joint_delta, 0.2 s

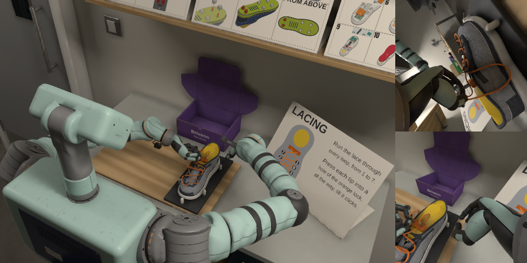R joints 65 46 -69 82 80 -44 77, 582 -84 150, -10 54 -84, 99 2 -10, 3, tips 15 28 91, 15 51 92, 5 36 62. L joints 50 34 -54 71 -62 49 9, 555 15 137, 69 -62 -37, 68 74 2, 0, tips 14 -37 90, 15 -49 92, 5 -38 53. Torso joints 358. Base. Camera -366 -492 1150, 66 37 -65, 49 -87 0

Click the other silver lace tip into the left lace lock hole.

R500500500500500500500499t500500500i500500500m500500500 L493489513477518526481500t504484488i503515490m500500500 B500500500
